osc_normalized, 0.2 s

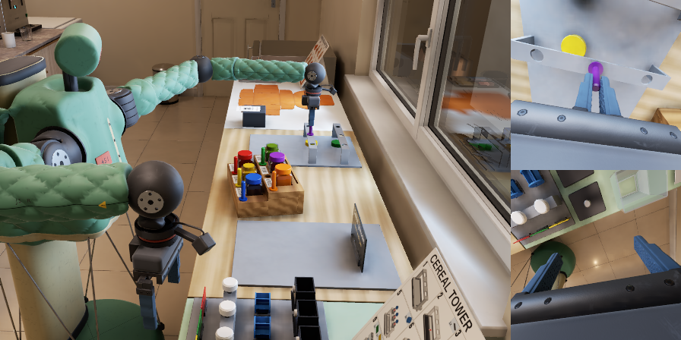R 564 -685 292, 0 0 -100, 0 -100 0, 110. L 729 694 133, 0 0 -100, 15 -99 0, 11. Base. Camera 825 -1337 860, -14 89 -43, 99 17 2

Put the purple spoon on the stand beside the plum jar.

[0.001, 0.002, 0.001, 0.000, 0.000, 0.000, -1.00, 0.002, -0.002, 0.105, 0.000, 0.000, 0.000, 0.99, 0.000, 0.000, 0.000]
